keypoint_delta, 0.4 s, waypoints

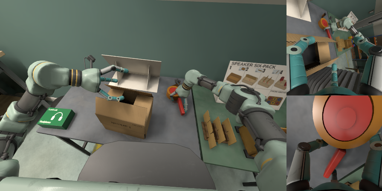R 244 658 501, -17 98 4, 98 18 -10, 132, tips 0 -26 144, 80 46 141, -90 52 134. L -100 339 351, 82 47 33, 44 -88 18, 111, tips 0 64 146, 55 -31 147, -55 -32 147. Base. Head 3 50. Camera 687, 0 77 64, 100 0 0

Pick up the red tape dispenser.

R500500500514502498485497502t500530485i502501499m500500500 L500500500502496501498504499t500500500i500500500m500499500 B500500500
